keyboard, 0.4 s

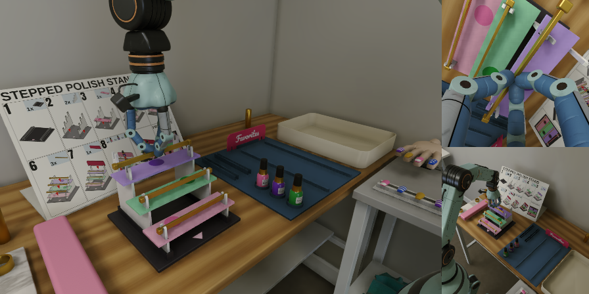R -127 222 497, 0 100 0, -70 0 71, 0, tips 0 -10 145, 5 5 144, -5 5 144. Base. Camera 393, 0 40 92, 100 -1 0

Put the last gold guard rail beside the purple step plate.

> d1 f1 w8 k1 l1 z10
